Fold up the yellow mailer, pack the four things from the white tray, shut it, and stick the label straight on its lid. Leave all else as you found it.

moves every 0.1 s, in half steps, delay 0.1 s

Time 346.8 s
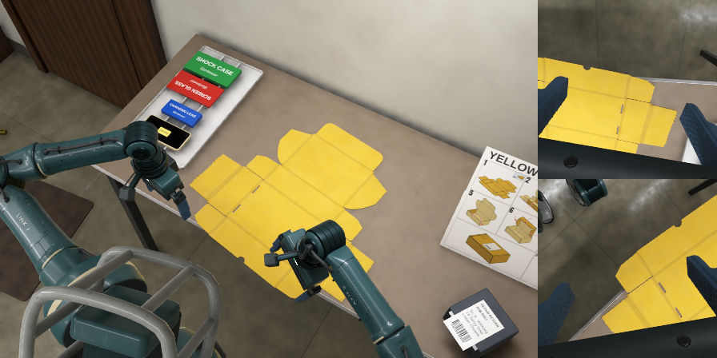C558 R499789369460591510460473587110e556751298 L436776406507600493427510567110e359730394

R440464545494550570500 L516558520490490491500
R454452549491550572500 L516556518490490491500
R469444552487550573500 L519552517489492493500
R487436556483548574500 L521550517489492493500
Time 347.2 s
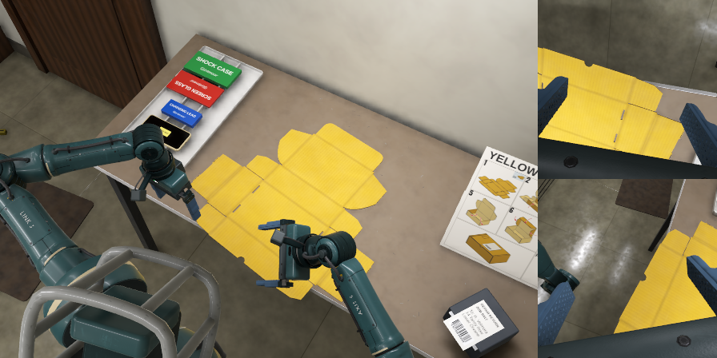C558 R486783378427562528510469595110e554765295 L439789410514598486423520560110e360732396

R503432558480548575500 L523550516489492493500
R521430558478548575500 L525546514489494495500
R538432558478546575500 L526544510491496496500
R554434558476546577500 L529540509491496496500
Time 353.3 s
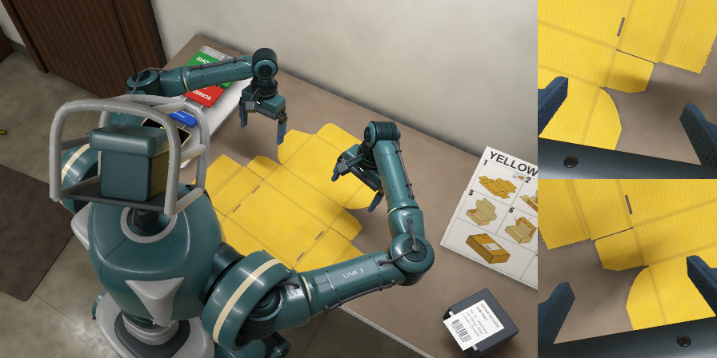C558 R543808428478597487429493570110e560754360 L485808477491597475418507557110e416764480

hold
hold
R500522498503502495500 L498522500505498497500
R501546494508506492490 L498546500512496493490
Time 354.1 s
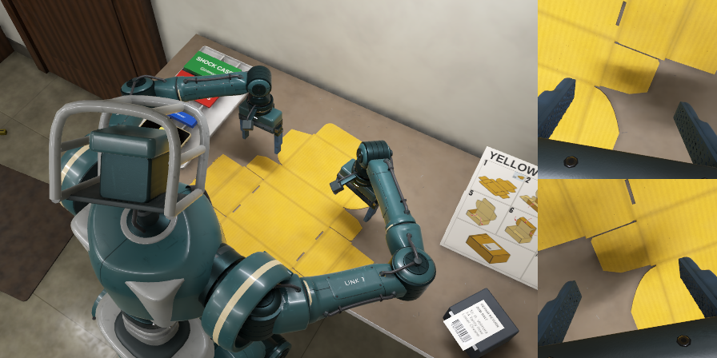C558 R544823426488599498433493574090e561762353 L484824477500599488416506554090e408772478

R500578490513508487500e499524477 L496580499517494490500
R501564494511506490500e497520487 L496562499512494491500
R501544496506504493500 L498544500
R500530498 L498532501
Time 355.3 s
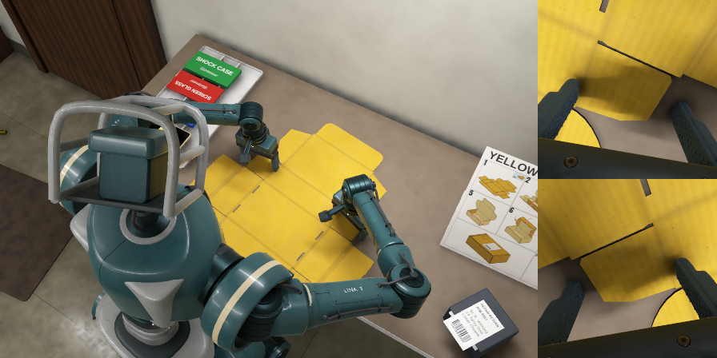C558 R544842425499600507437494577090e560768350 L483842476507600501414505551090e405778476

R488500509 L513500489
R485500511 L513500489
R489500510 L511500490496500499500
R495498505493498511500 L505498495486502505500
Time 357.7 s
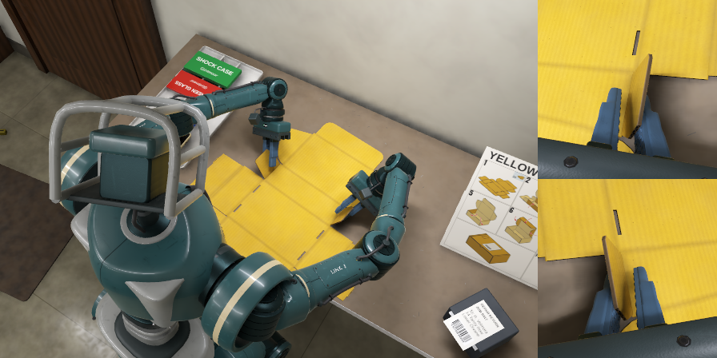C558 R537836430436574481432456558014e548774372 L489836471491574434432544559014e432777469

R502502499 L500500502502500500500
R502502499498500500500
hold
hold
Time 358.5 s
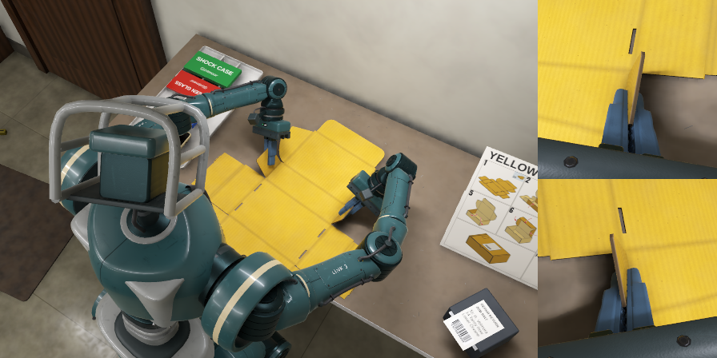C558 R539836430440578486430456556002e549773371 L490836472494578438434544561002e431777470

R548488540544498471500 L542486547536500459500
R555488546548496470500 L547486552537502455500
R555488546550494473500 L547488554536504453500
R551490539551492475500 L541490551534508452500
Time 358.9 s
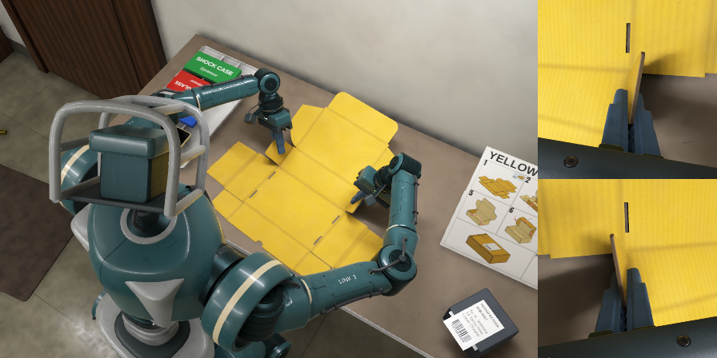C558 R549834439455589512420454539002e555771362 L499834481518589457449546573002e422777473

R542492530551488477500 L533494543530512452500
R532496520550482481500 L521496532527516453500e448512504
R524498510549476483500 L509498523526520453500
R518498502547474484500e504518449 L504500517523522454500
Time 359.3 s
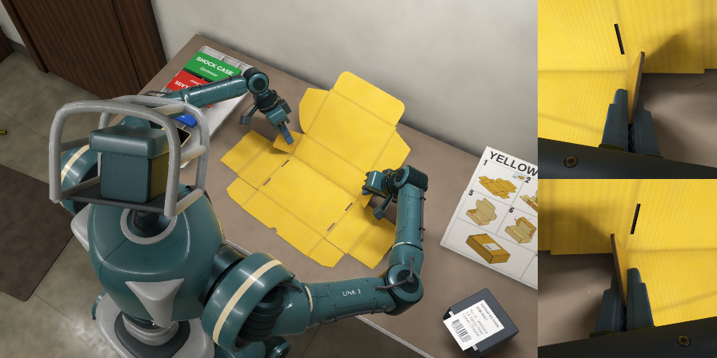C558 R556832445463583543411456509002e557774350 L505832489547583470478544587002e411780474

R515498499545472484500e500518455 L501500515523526454500
R511500496543470481500e497522462 L497500512525528456500
R506502493541466481500 L492502506524532460500
R502502490539464481500 L491502504523534462500
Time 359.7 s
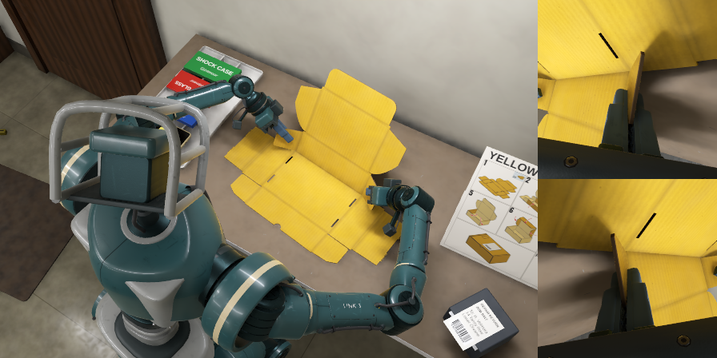C558 R558832445459569560409467476002e557779342 L505832490564570468510533594002e404786472

R502504490538462480500 L491504504525536465500
R502504490534460477500 L491504502526536467500
R502502490533460475500 L491502502528538470500
R502502492531460472500 L492502500529538472500
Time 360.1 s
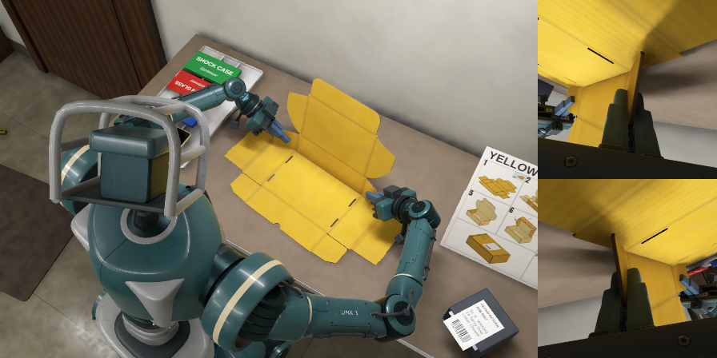C558 R557833444451559564415485449003e554784341 L504833489570560462538514591002e403789469

R502504492530460470500 L492502500531538472500
R502504492528460468500 L492504500535538475500
R502504492527462465500 L494502499536538478500
R502502492525464463500 L494502499538538480500
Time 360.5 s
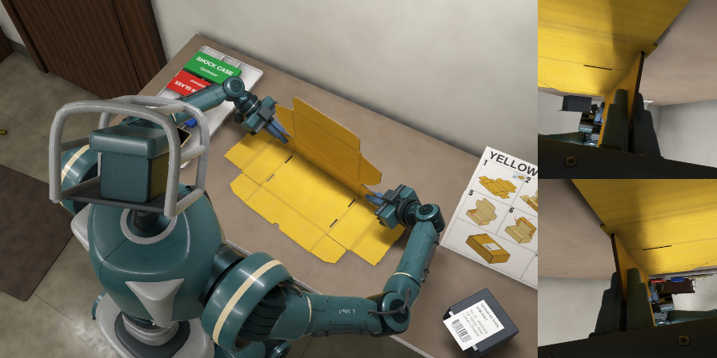C558 R557833442443554562433514427002e552786344 L503833489570555454562485577002e406790468

R501502494524464460500 L492502498539536481500
R501502494522466458500e508488500 L492502498541534483500
R499502494521466456500 L493502496544534486500
R499500494519468455500 L495502497546532488500
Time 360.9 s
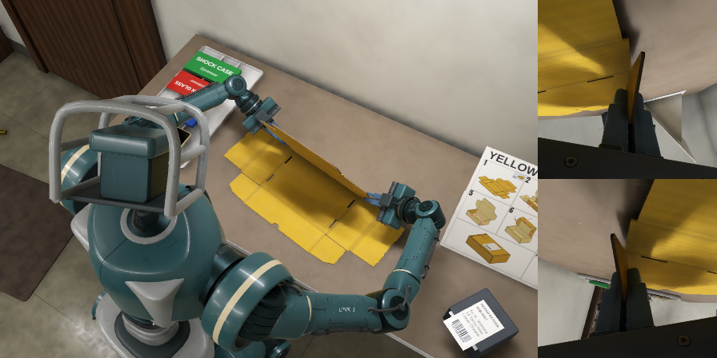C558 R556833441443559557466545418002e553785345 L502833488565560453576454546002e407789468

R499500496517470453500 L495502497547530491500
R499502496516472450500 L495502495549528493500e479490510
R497502495516474450500 L495504495551526493500
R497502493516478448500 L495504495551522493500
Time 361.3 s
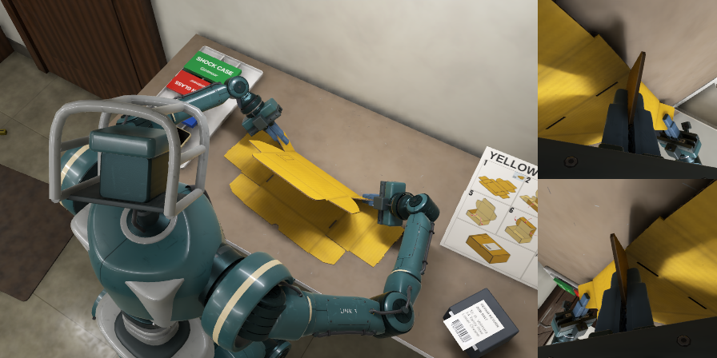C558 R554834441450568553497560420002e554784343 L502833486561569460578439515002e405789469

R496504493517480446500 L493506494553520494500
R496506493517482446500 L493506494555516494500
R496506493517486446500 L493508494555514494500
R496508491517488444500 L493510494555510492500
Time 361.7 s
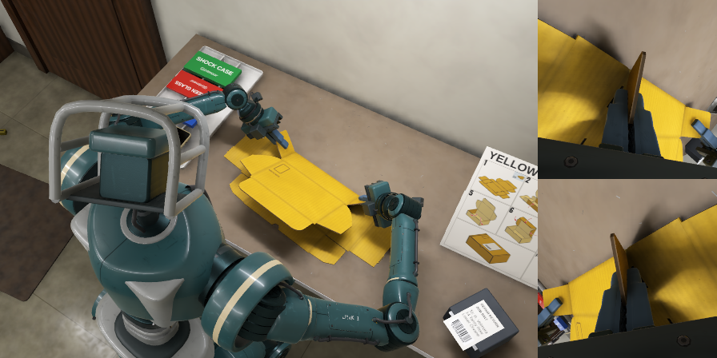C558 R552834440469576557530564430002e555783337 L501834484561576478574436480002e398788470

R494512490519490445500 L491516494556508490500
R494514492520494451500e500500465 L491518494550506489500
R491512496517496463500 L494516492539504491500
R494512499511496478500 L497516493524502495500
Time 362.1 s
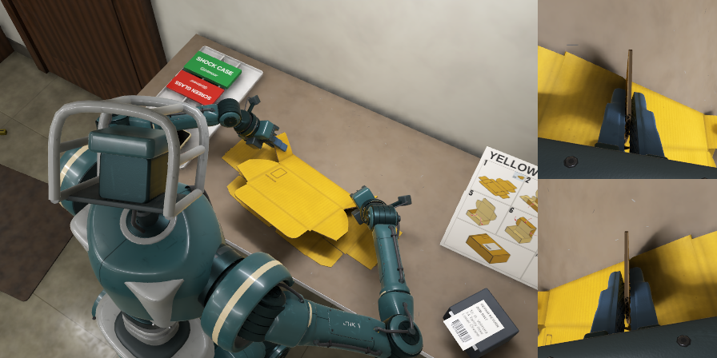C558 R551835438494576565556557439008e556782329 L500834483566575504568443453007e390789468

hold
R496512499503498495500 L499518496504502499500
hold
hold
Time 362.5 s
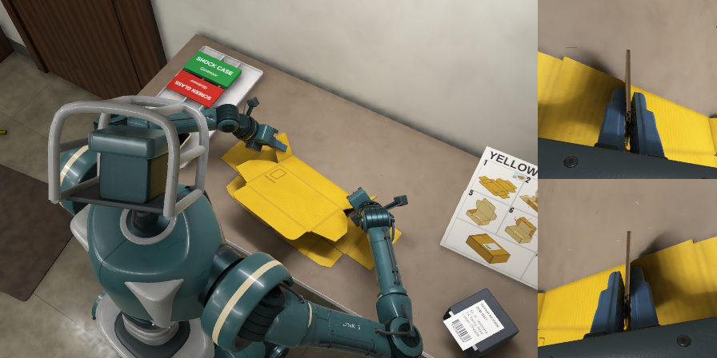C558 R551835438496575566558555440008e556782328 L500834483566575506568444452007e390789468

R500510502499500512500 L500514498487500501500
R503508503494502527500 L502512500470498503500
R505506505488504540500 L503510503457496506500
R507502506485504548500 L505504505449496509500
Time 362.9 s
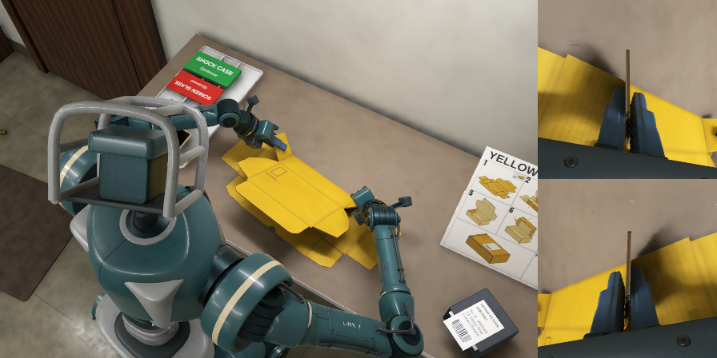C558 R552835438488577563548560436008e556781329 L500834483565576498570440462007e391788469

R509500506486508552500 L505502505445494506500
R509496506488510553500 L504500507444490503500
R507494504490514553500 L503498507446486504500
R510494502490516553500 L500496508448484502500
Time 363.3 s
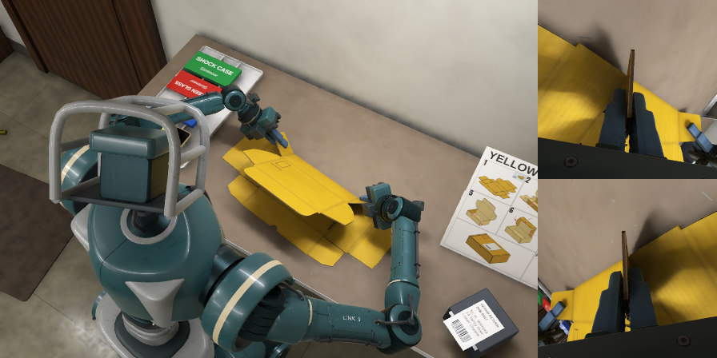C558 R553835440466574557518565427006e556782335 L501834485562574474575434493005e397788470

R510496500490520551500 L498496508448480502500
R510496500491524547500 L496498509450476503500
R511498498491528545500 L496498509452472503500
R509498498491530545500 L496498507454470504500
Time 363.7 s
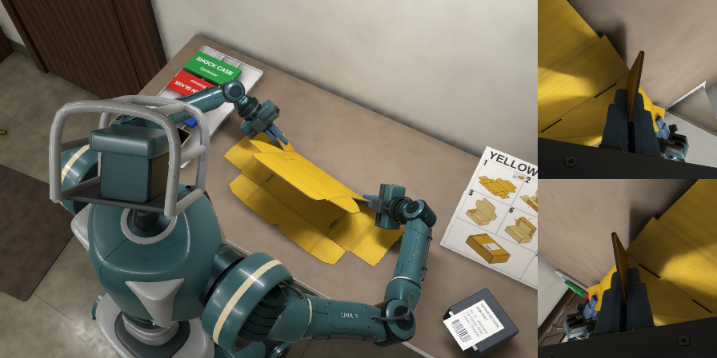C558 R555834441452564560482560422003e554784339 L502834486567564461574440530003e401790469

R507496497490532543500 L496498507456468504500
R507496497490536541500 L497500505456464504500e483508494
R507496497491538539500 L497498505458460504500
R505498497489540537500 L497500503462460505500
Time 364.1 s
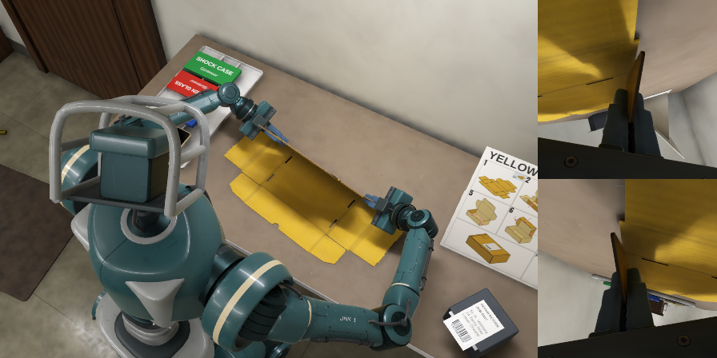C558 R555834441452554569442540428002e552788336 L502834487576554463562460568002e398792467

R504494499490544535500e500500465 L497498503464458506500
R502494499490546533500 L497498503466454506500
R502494499489548528500 L498498501470452507500
R502496499490548526500 L498500501471450508500
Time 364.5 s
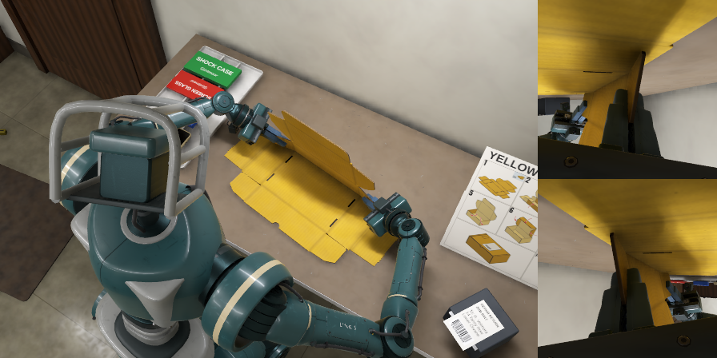C558 R555834441462552577418521446002e552787331 L502834487582551474541479589002e393793465

R502496500489548522500 L498500501475452509500
R502496500490546516500e521464480 L498500501481456510500
R502496500493542513500 L500498500484458508500e481500495
R500496498493536511500e510480492 L500500498488462507500e490516483
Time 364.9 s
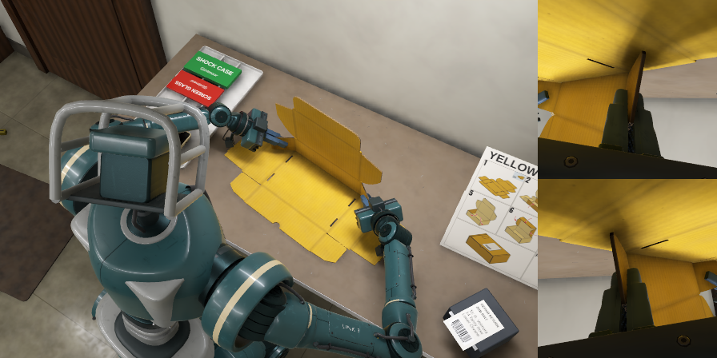C558 R554834442482555582403505475002e555783326 L502833486584554493511495599002e387792465

R498494500493532511500 L498500500488464506500e496530472
R496494501494536509500e476538490 L498502500490464508500e502538464
R495496503494542507500 L500502498492458508500
R498496501494548507500 L501502496492452508500
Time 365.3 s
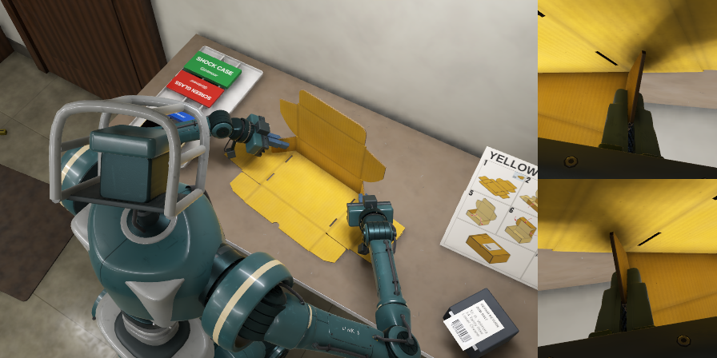C558 R553833442499560580400498500002e554784324 L503833485580558511485502599002e386797460

R499496504493550504500 L501504496494448509500
R499496506493554503500 L501504496496446509500
R499496506494556501500 L503504497498444510500
R499496504494556501500 L502504499497444512500
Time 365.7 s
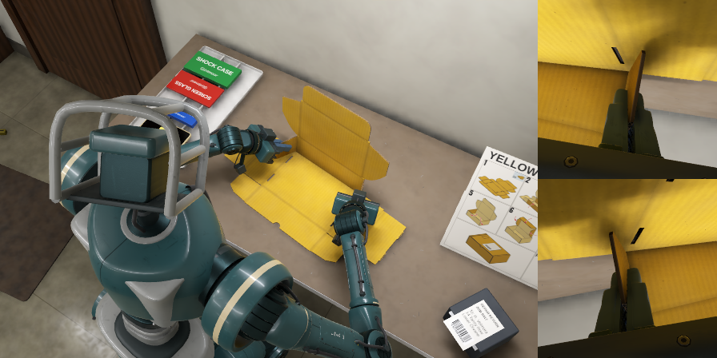C558 R551833443527565572407497537003e543798328 L504832483568563537450504586002e393808448

R500498502494548499500 L500504498500452510500
R501498502496538499529 L498504500500462508530
R504498499498522500500 L495504503501478506500
R500498502500508500500
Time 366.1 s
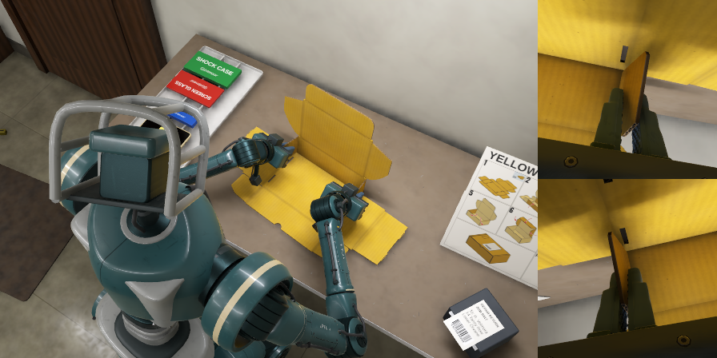C558 R551832443548567557424500564013e532807339 L505832483549567556425500566019e407815436

hold
R498500501 L502500499500500500500
hold
R499498498500498500506 L499498498500500500505
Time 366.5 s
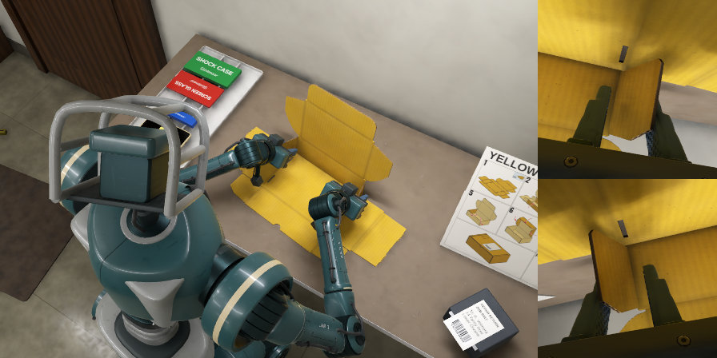C558 R551832444548567556424500565032e532807339 L505832483549567556425500566033e407815436

R491484486502492500500 L486484489500506500500
R485470468502484500518 L472468481500516500514
R480456454499474498500 L457456473501526502500
R479452448494464492511 L451452474504536507511
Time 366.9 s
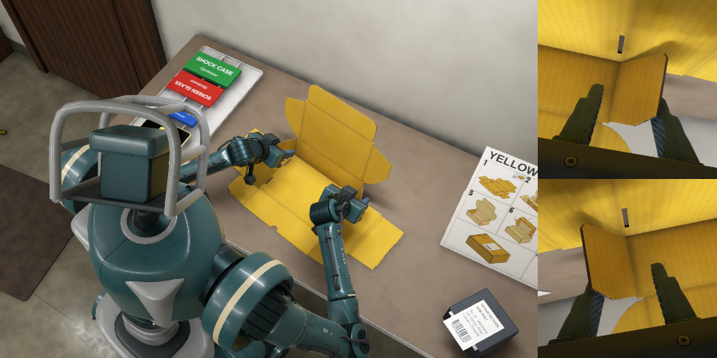C558 R548826438542567562417500556050e536805331 L500827479554567551432499573050e400814438

R483460449483452484500 L452458476512550517500
R490470455475442474506 L457468484523560526506
R497480460469434466500 L463478491529566534500
R500486463466430461507 L464482496532570538507
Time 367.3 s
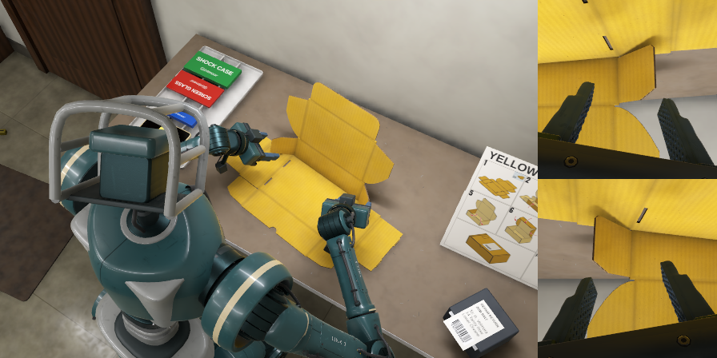C558 R546820429530570565405518524063e544796322 L491820475560570539462482591063e389808447

R502488464464430459500 L464484496534572541500
R502488464464430459507 L464486498536572541507
R500488463466428459500 L464488496536572539500
R500488463466428459506 L466488494534572539506
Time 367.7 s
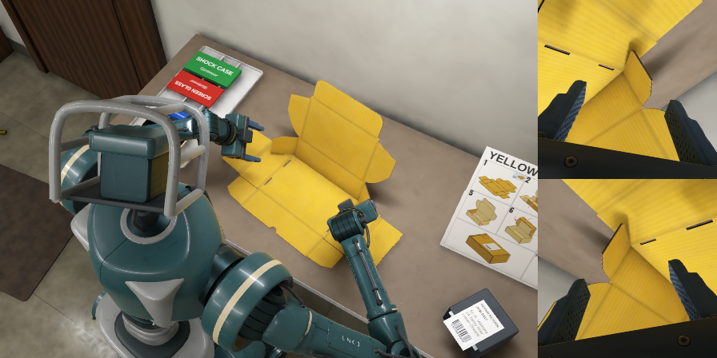C558 R546817420518580558420546461078e556778316 L482817475554580527527453584078e379791464

R493492468468426462500 L470492489533574536500
R486496474469424464506 L475496482531576534506
R476500478473422465500 L482500473530578532500
R470504481477422468506 L487502468526578529506
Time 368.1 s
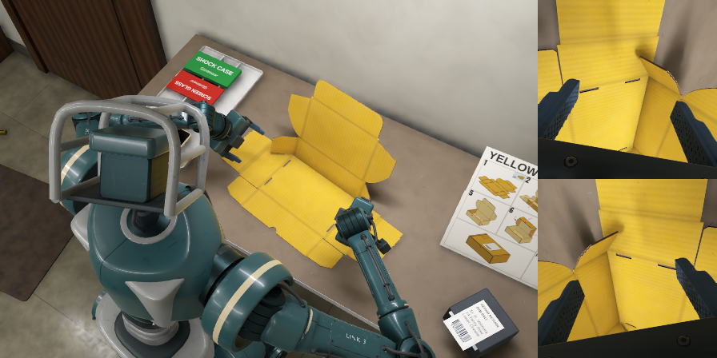C558 R544816414512587549461549422090e559772315 L477816472547586519571450550090e378783469

R467506482476420470500 L488504464526580529500
R467504484476420470506 L488504464526580529506
R467504484476420470500 L490504463526580529500
R467504482476420470508 L490504465524580528508
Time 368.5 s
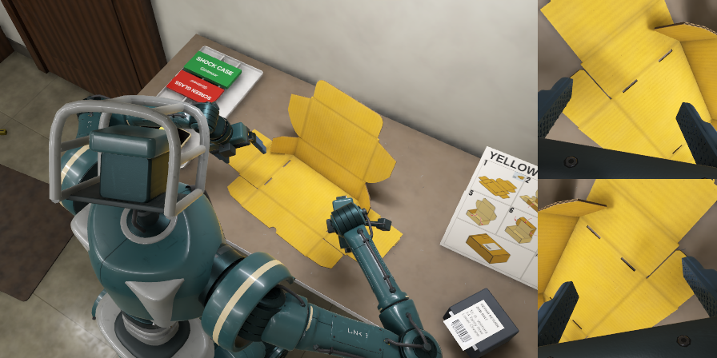C558 R537817410506592538523536410102e560769318 L474817464537592512593464491102e380778473

R469504482476424470500 L487504466525578526500
R473504485478430472500 L488502471523572524500
R478504489483444477500 L491502477518556521500
R485502492489460485500 L493502484513540515500
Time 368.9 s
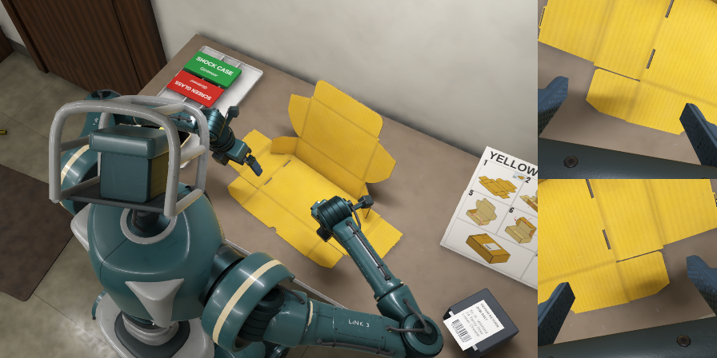C558 R531817407508596527572513432110e562768325 L472817458525596512578487439110e387776476

R493500496494478492500 L498500491506520508500
R497500497 L499500498
L500500502500500500500
hold
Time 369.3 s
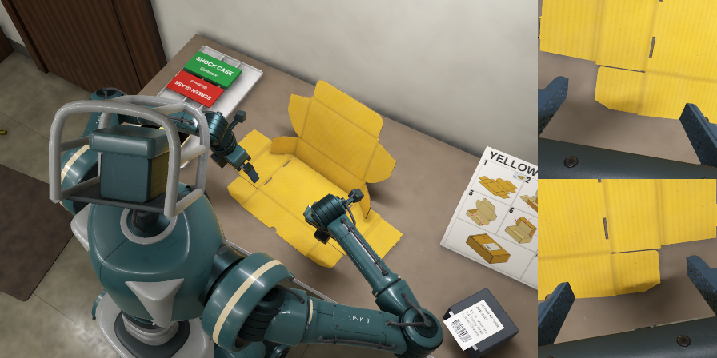C558 R529817406509597524581506442110e562767328 L471818456522597513569494428110e389775476

R500504500500500502495 L500504500498500500495
R497522495492498506500 L497522497492504506500
R494546490485496511489 L493546494489508514489
R491570488478492515500 L492568490483512521500
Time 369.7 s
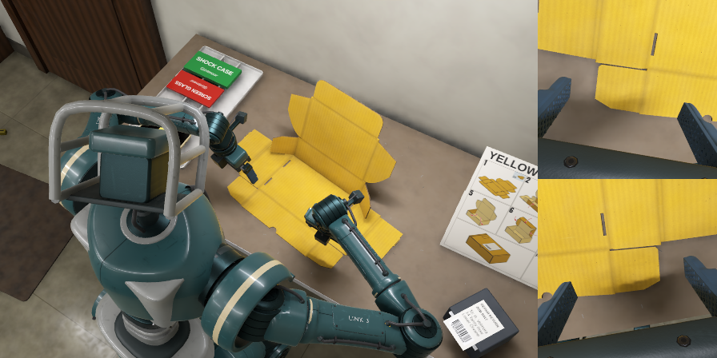C558 R529822405505598519582507443096e562769328 L470822456518598508568494427096e390776476

R490582483476492517494 L491580488478514522494
R489578485478492515500 L490576491481514520500
R493564488483494512500 L491566494486510515500
R496546493490496508500 L495548495492506508500
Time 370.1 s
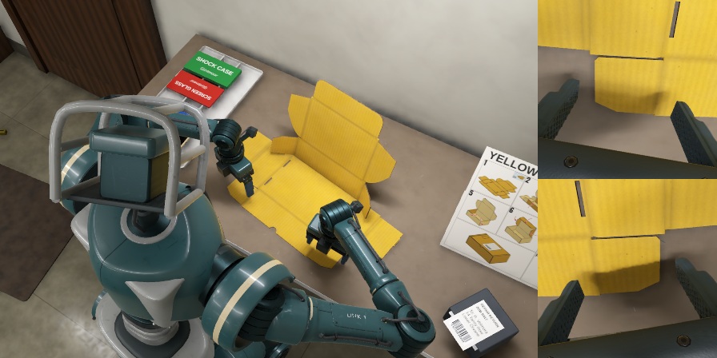C558 R527837402494600504584507447090e560773331 L468836454504600495562493422090e392779475

R499532496495498503500 L497532497
R498520500 L500518500500500502500
R500512500 L500512500
hold
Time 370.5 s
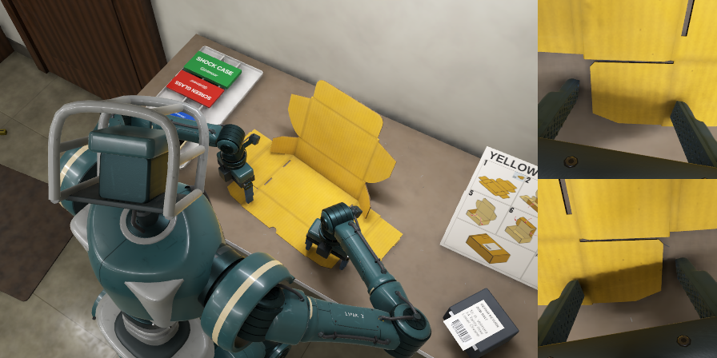C558 R527842401492600500585507447091e559776333 L468842453501600493561493421090e394782473

L500510500
hold
hold
R500504502 L502504500
R497500503 L502500499
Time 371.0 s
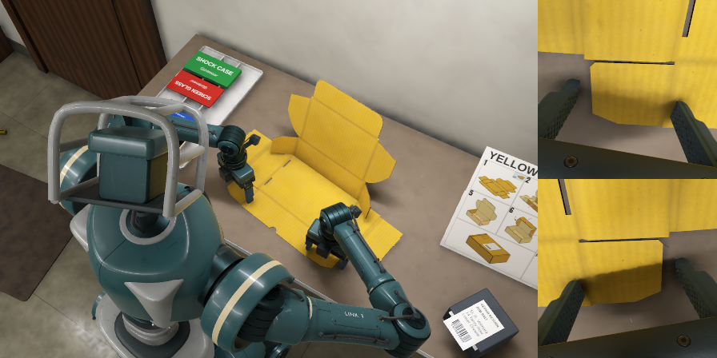C558 R527842401493600500585506447090e559776333 L468842453501600494561495421090e394782473

R492500506 L508500494
R489500512 L511500490
R487500513 L513500489
R487500511504500501500 L511500490499500496500
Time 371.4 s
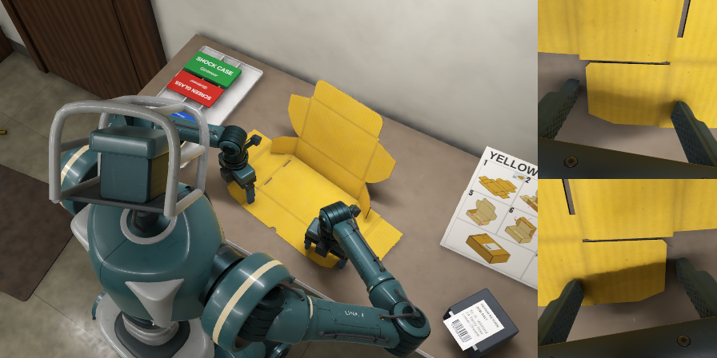C558 R526842402493600500585506447091e559776334 L469842453501600493561494421091e395782473

R492498506512502494500 L508498494507500487500
R495494503523502489500 L505494497515500479500
R497488503535502483500 L503488497519498470500
R497484503539504481495 L505486497523496462495
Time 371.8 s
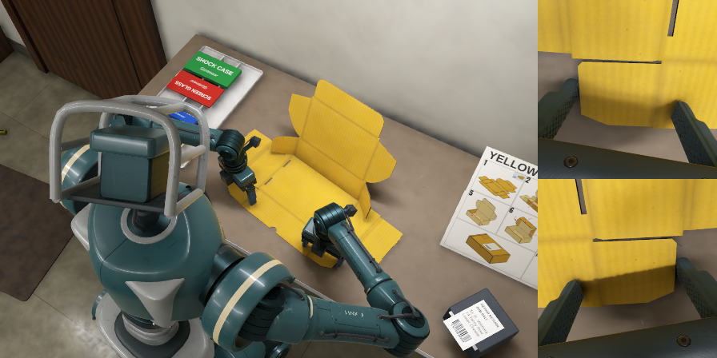C558 R524842403497600507584506446091e559777332 L470842452508600499561494421091e393783473

R497482505542506479500 L504484499524494458500
R497482505543508483491 L506482499522492458491
R496478507544510490500 L507480497516488459500
R496474509544514498491 L509476496508486459491
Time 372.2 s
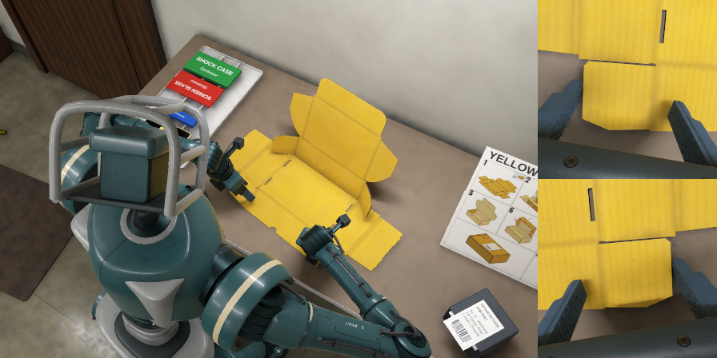C558 R525838404514591538582510444083e557777319 L471838452537591518563489423084e379783470

R497472512541518508500 L511472498497482458500
R493468513539518517487 L514468495487482460487
R493468511533514524500 L513468497480486464500
R491470510528510529483 L512470494474490469483
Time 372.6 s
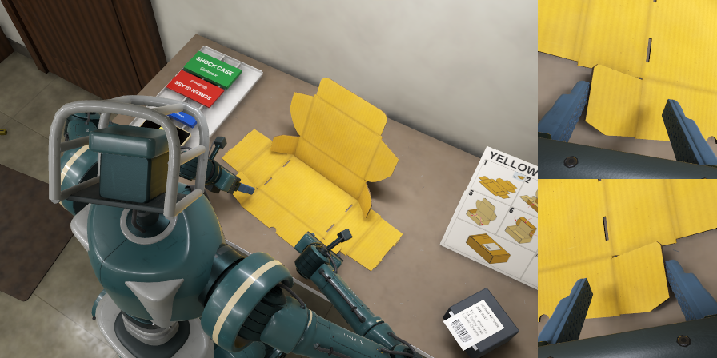C558 R525833405517580557574527439067e555776311 L472833453555580523568473432067e371782467

R492482508521506523500 L510482494479494477500
R488498506513502515480 L507500489487498487481
R484518507 L508520483
R482530508499500498480 L509532479501500502480
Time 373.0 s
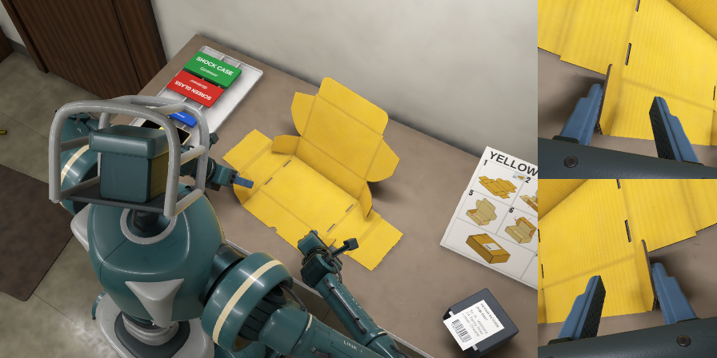C558 R523830407508572568565549441037e554774305 L474830451567573515565452441037e366780465

R483532502495500495500 L506532485505500505500
R492526498495500495487 L497526493505500505486
R501518494495500495500 L494518501505500505500
R505510495497498497486 L493510504503500503486
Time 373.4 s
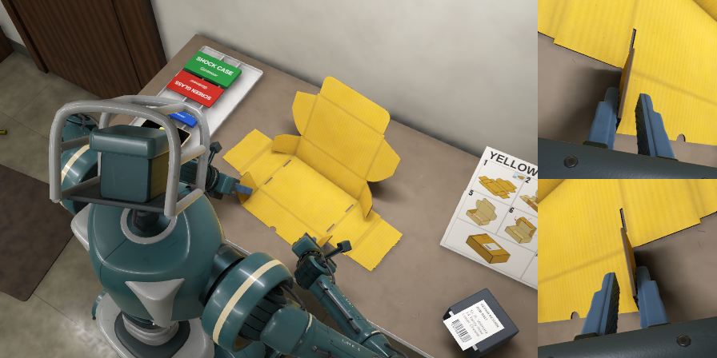C558 R521835407510574567566545440015e553778308 L474836448565574516566455440014e368784464

R505504495
hold
L500500502
hold
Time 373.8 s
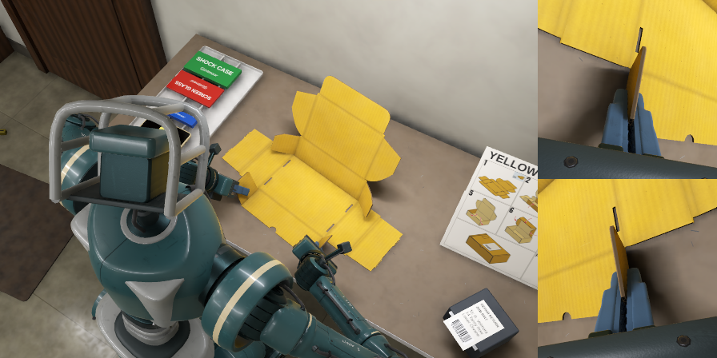C558 R521837406510575566567544440002e553778308 L474837448564574517566457439002e368784463

R500500500499500498500
hold
hold
R502500499500500500500
L500500502501500502500
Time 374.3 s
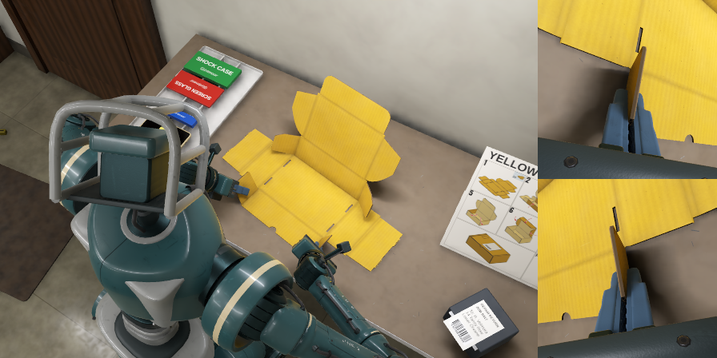C558 R521837406511575565567543440002e553779308 L474837449565574517566457439002e368784463

hold
hold
R505498503489500510500 L503496507488500509500
R510494509478500524500 L506492512473498518500
